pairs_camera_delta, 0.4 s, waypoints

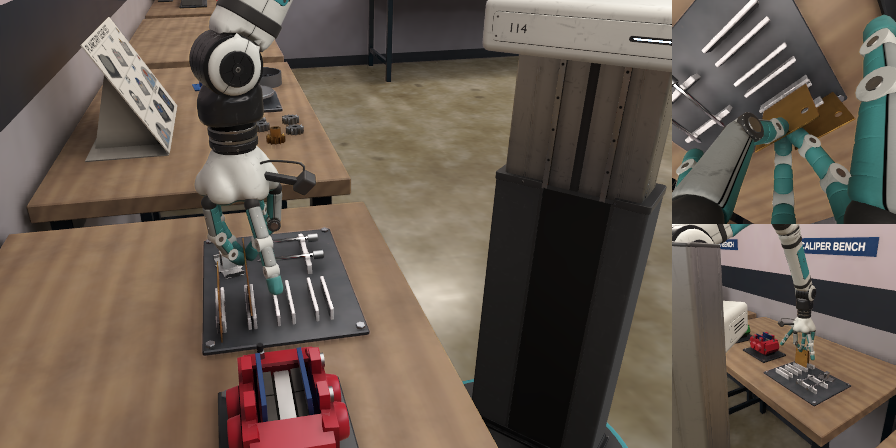R -123 38 819, 2 89 45, -98 10 -15, 0, tips 0 -6 145, 99 -32 140, 6 6 147, -6 7 146, -95 -31 142. Base. Camera 499, -1 -89 -45

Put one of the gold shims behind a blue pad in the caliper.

position x=+1 y=-67 z=-49 rotation rx=+0.0 ry=+0.0 rz=-0.1 grip=+7 thumb thumb_x=+0 thumb_y=+16 thumb_z=-11 index index_x=-3 index_y=+1 index_z=+2 middle middle_x=-12 middle_y=-15 middle_z=-13 ring ring_x=+12 ring_y=-15 ring_z=-13 little little_x=+4 little_y=+2 little_z=+2 | base forward=+0 left=+0 turn_left=+0.0
